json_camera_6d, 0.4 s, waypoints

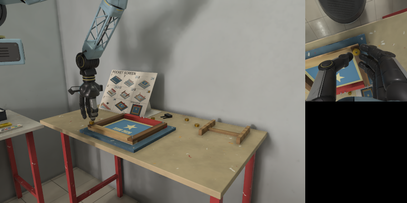R -313 69 1132, -2 95 31, -53 -28 80, 16, tips 0 -21 176, 30 19 178, 0 19 178, -30 18 178. Camera 433, -2 -97 -25
{"arm": {"position": [-0.313, 0.069, 1.132], "rotation": [-0.848, 0.149, -0.509, -0.529, -0.276, 0.802], "gripper": 0.016, "thumb": [0.000, -0.021, 0.176], "index": [0.030, 0.019, 0.178], "middle": [0.000, 0.019, 0.178], "ring": [-0.030, 0.018, 0.178]}}

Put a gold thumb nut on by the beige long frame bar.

{"arm": {"position": [-0.381, 0.060, 1.192], "rotation": [-0.908, 0.122, -0.400, -0.418, -0.293, 0.860], "gripper": 0.016, "thumb": [0.000, -0.021, 0.176], "index": [0.030, 0.019, 0.178], "middle": [0.000, 0.019, 0.178], "ring": [-0.030, 0.019, 0.178]}}
